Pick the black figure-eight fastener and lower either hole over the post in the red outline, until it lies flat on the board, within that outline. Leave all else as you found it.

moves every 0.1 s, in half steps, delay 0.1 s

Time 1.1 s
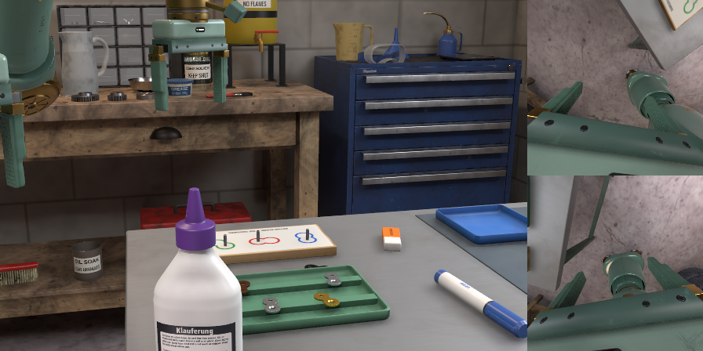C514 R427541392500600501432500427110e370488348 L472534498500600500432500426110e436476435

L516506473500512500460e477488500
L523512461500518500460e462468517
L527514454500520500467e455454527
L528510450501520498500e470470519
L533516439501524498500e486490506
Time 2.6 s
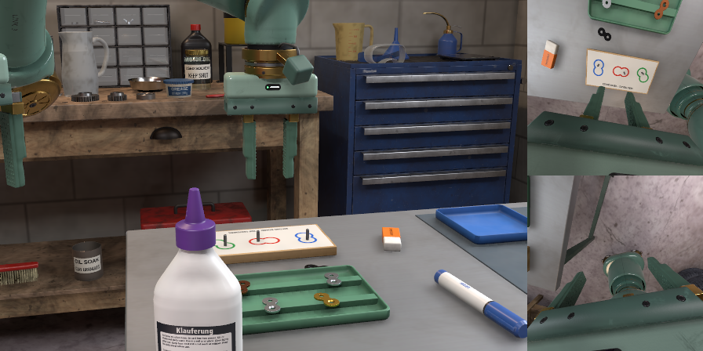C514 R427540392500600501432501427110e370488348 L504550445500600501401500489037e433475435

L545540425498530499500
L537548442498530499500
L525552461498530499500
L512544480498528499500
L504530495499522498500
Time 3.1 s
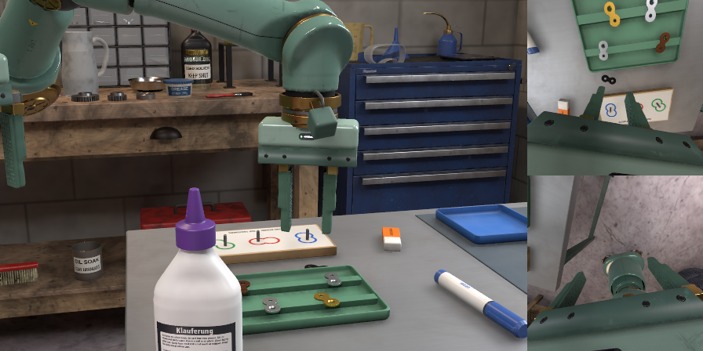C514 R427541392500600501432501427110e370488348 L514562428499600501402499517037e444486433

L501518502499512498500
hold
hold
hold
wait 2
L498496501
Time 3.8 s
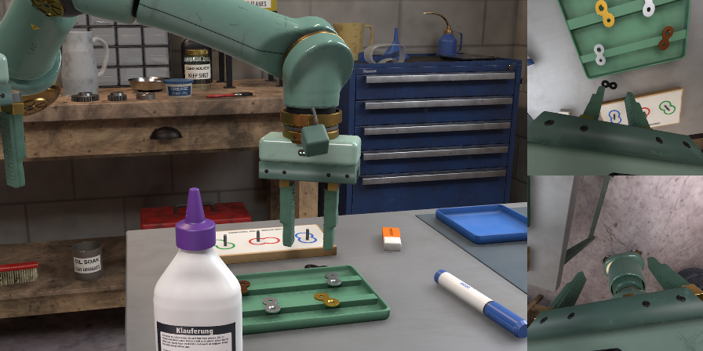C514 R427540392500600501432501427110e370488348 L514565428500600500403500525037e445488432

hold
hold
hold
L506508502
L513516499
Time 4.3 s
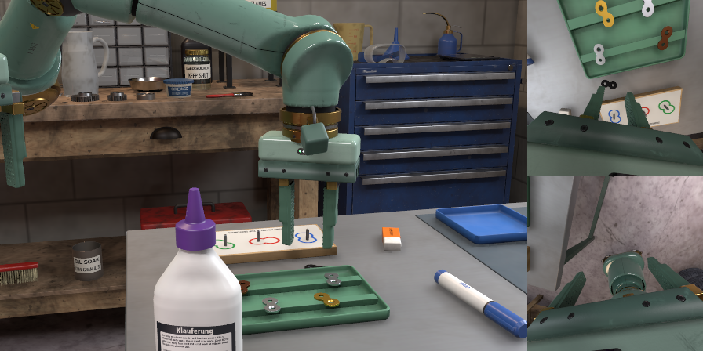C514 R427540392500600501432501427110e370488348 L514565428500600500403500525037e445487432

L515520498500502500500
L513524499
L506520500
L500516500
L499510502
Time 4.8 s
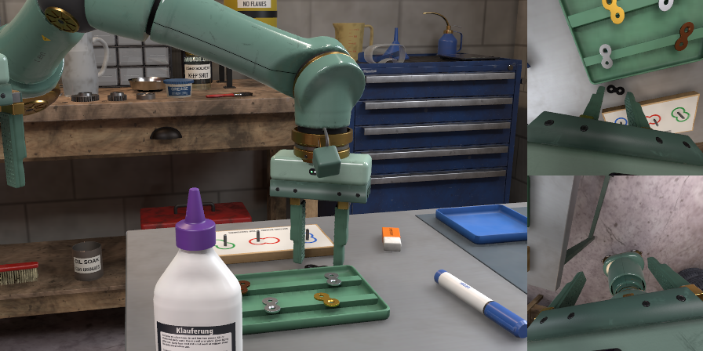C514 R427541392500600501432501427110e370488348 L517571428500600500403500526037e449492433

L499504502
hold
hold
L498500499499500502463
hold
hold
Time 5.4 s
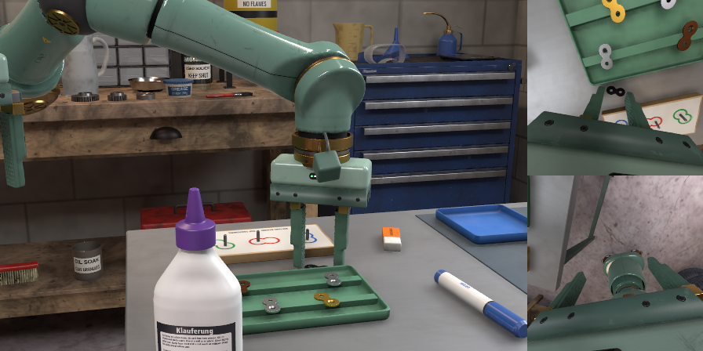C514 R427540392500600501432501427110e370488348 L517572428500600500403500526031e449493433

hold
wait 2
L499486502
L499468502
L498448501501494498500e492474506
L493438504500486500500e483464510
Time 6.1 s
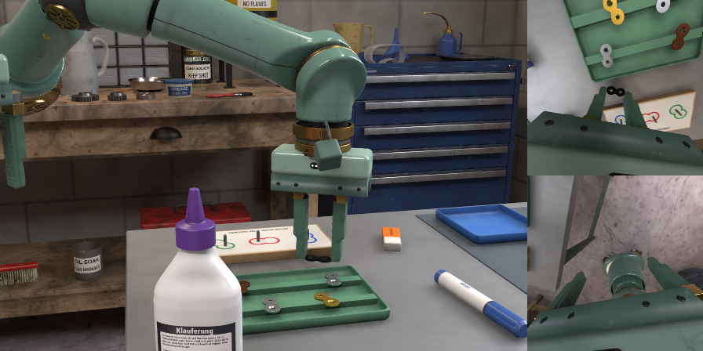C514 R427541392500600501432500427110e370488348 L517567428499600500403500525031e449491433

L472444526500478500500
L452460545502474501500
L441476556502472501500
L438494558502470501500
L450512546502470501500e465490490
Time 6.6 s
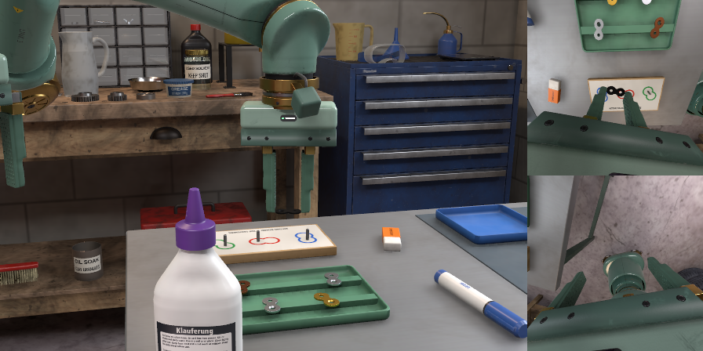C514 R427540392500600501432500427110e370488348 L506557437501600500400501503031e438481433

L467526530501472502500e485496496
L483526516501476502500e498500499
L496516507500482500500
L499508502500490500500
L498502499
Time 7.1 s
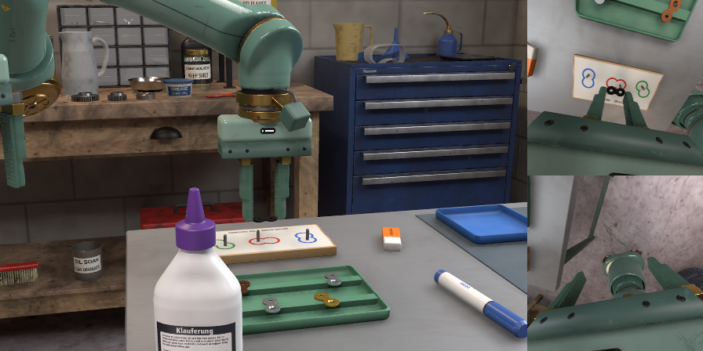C514 R427541392500600501432500427110e370488348 L501562443500600500402500481031e434480431

hold
hold
hold
L498502499
L498508499
L498510499
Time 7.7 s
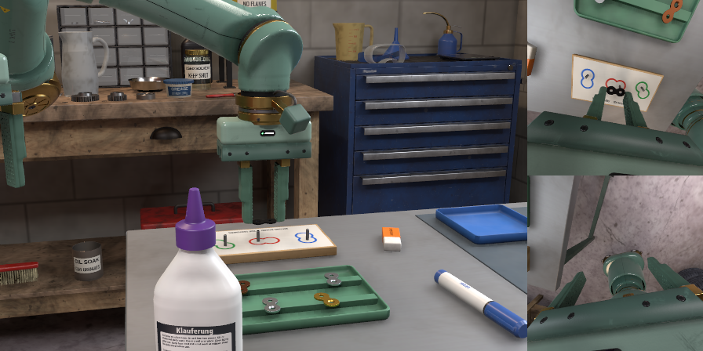C514 R427540392500600501432501427110e370488348 L500563443500600500402500480031e434481431

L500508500
L499508502
L499510502
L498510501
L498508499
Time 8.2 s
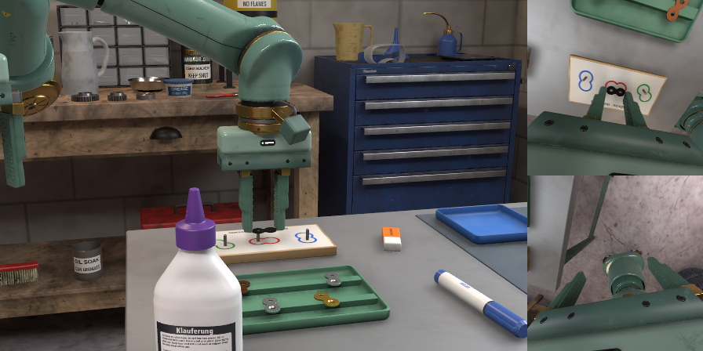C514 R427540392500600501432501427110e370488348 L500566443500600500402500480031e435482430

L498508499
L500508500
L499508502
L499506502
hold
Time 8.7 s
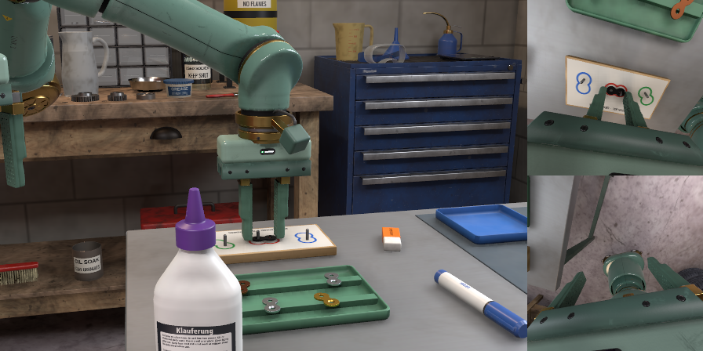C514 R427541392500600501432501427110e370488348 L500568443500600500402500480031e435484429

hold
hold
L498498499500500500510
L498498499500500500509
hold
hold
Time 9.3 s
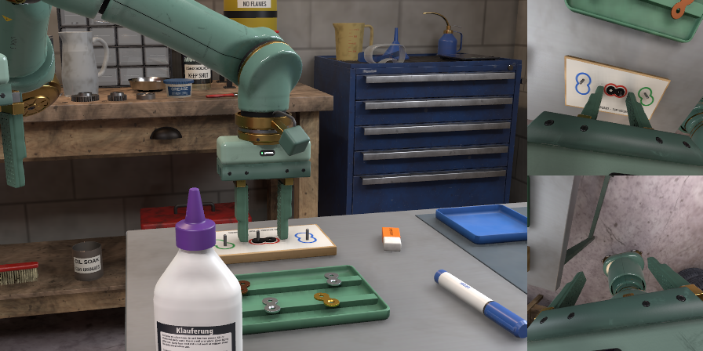C514 R427540392500600501432501427110e370488348 L500568443500600500402500480040e435484429

L499490502
L499476502e495482509
L500456500501502498520
L500438500
L498430499500500500536
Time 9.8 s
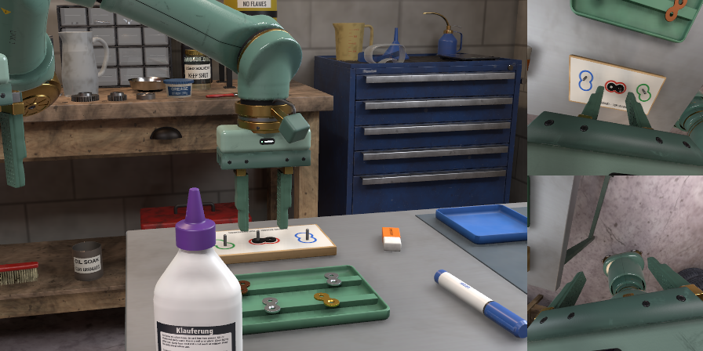C514 R427540392500600501432500427110e370488348 L500563443500600500402500481040e434481431

L498436501e489470518
L499454502
L499480502
hold
hold
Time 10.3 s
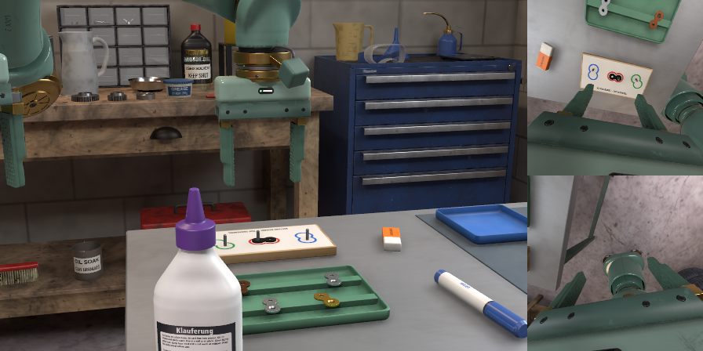C514 R427540392500600501432500427110e370488348 L500550443500600500402500481076e430475434

hold
hold
hold
hold
hold
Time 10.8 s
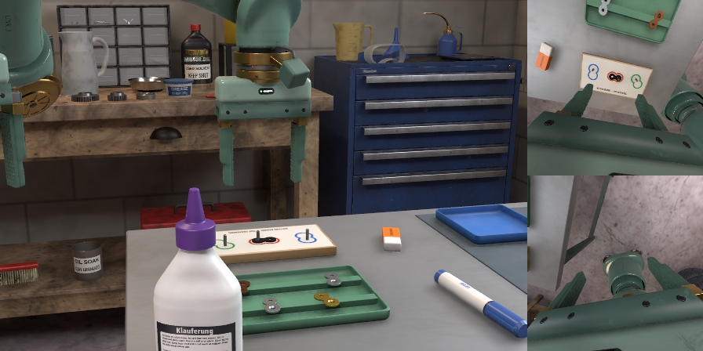C514 R427540392500600501432501427110e370488348 L500550443500600500402500481076e431475434

hold
hold
hold
hold
hold
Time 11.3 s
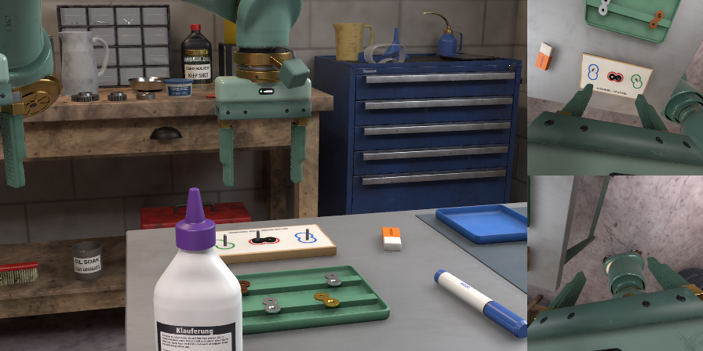C514 R427540392500600501432500427110e370488348 L500550443500600500402500481076e431475434

done
